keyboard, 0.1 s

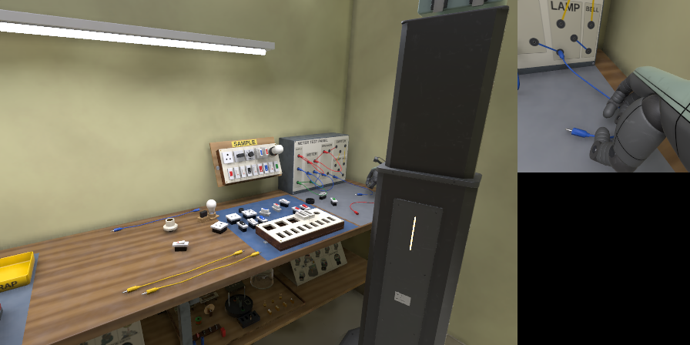R 613 497 1516, -40 91 11, 19 -4 98, 8, tips 22 37 129, 23 76 131, 8 52 89, -14 48 80. Base. Camera 551, 0 26 96, 100 0 0

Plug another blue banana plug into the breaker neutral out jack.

-
